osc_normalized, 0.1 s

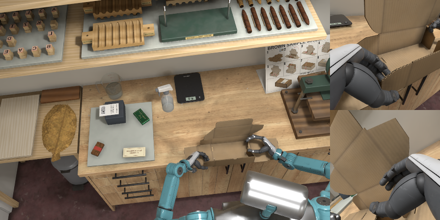R 490 -93 79, 4 100 -9, 98 -2 20, 37, tips 16 21 124, 21 73 125, 4 73 125. L 433 145 37, -16 -69 -71, -97 23 0, 30, tips 15 -25 124, 21 -70 125, 5 -69 125. Base. Camera -240 290 1676, 54 2 -84, -8 -99 -8

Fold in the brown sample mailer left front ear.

[0.005, -0.001, 0.001, 0.001, 0.011, -0.002, -0.06, 0.000, 0.000, 0.000, 0.000, 0.000, 0.000, 0.000, 0.000, 0.000, 0.000, 0.000, 0.000, 0.000, 0.000, 0.000, 0.37, 0.000, 0.000, 0.000, 0.000, 0.000, 0.000, 0.000, 0.000, 0.000, 0.000, 0.000, 0.000]
